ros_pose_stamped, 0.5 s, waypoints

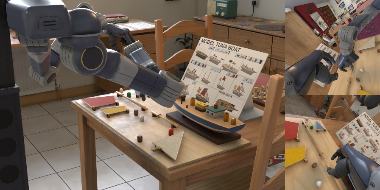R 501 141 95, 0 0 -100, 87 49 -1, 16, tips 15 25 125, 15 69 126, 6 43 74, -10 40 67, -21 39 59. L 453 219 263, 22 -26 -94, -60 72 -34, 30, tips 15 -24 124, 24 -70 125, 7 -70 126, -10 -40 66, -21 -39 59. Base. Camera -359 -1230 651, 50 81 -32, 85 -52 -1
right_pose: {position: {x: 0.5010, y: 0.1415, z: 0.0953}, orientation: {x: -0.503, y: -0.865, z: 0.002, w: 0.001}}
right_gripper: {position: 0.0159}
right_thumb: {thumb_x: 0.0145, thumb_y: 0.0253, thumb_z: 0.1246}
right_index: {index_x: 0.0153, index_y: 0.0692, index_z: 0.1257}
right_middle: {middle_x: 0.0065, middle_y: 0.0431, middle_z: 0.0739}
right_ring: {ring_x: -0.0095, ring_y: 0.0405, ring_z: 0.0665}
right_little: {little_x: -0.0210, little_y: 0.0389, little_z: 0.0594}
left_pose: {position: {x: 0.4530, y: 0.2188, z: 0.2635}, orientation: {x: -0.336, y: 0.926, z: -0.162, w: 0.058}}
left_gripper: {position: 0.0305}
left_thumb: {thumb_x: 0.0149, thumb_y: -0.0243, thumb_z: 0.1241}
left_index: {index_x: 0.0239, index_y: -0.0698, index_z: 0.1254}
left_middle: {middle_x: 0.0065, middle_y: -0.0696, middle_z: 0.1258}
left_ring: {ring_x: -0.0099, ring_y: -0.0399, ring_z: 0.0661}
left_little: {little_x: -0.0211, little_y: -0.0394, little_z: 0.0593}
base: {forward: 0.0000, left: 0.0000, turn_left: 0.000}

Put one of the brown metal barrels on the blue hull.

right_pose: {position: {x: 0.4680, y: 0.1693, z: 0.0615}, orientation: {x: -0.502, y: -0.865, z: 0.002, w: 0.002}}
right_gripper: {position: 0.0161}
right_thumb: {thumb_x: 0.0147, thumb_y: 0.0259, thumb_z: 0.1246}
right_index: {index_x: 0.0152, index_y: 0.0691, index_z: 0.1257}
right_middle: {middle_x: 0.0064, middle_y: 0.0432, middle_z: 0.0741}
right_little: {little_x: -0.0207, little_y: 0.0389, little_z: 0.0595}
left_pose: {position: {x: 0.4529, y: 0.2189, z: 0.2635}, orientation: {x: -0.336, y: 0.926, z: -0.162, w: 0.058}}
left_gripper: {position: 0.0304}
left_thumb: {thumb_x: 0.0150, thumb_y: -0.0250, thumb_z: 0.1241}
left_index: {index_x: 0.0238, index_y: -0.0699, index_z: 0.1253}
left_middle: {middle_x: 0.0065, middle_y: -0.0697, middle_z: 0.1257}
left_ring: {ring_x: -0.0100, ring_y: -0.0398, ring_z: 0.0662}
left_little: {little_x: -0.0207, little_y: -0.0395, little_z: 0.0589}
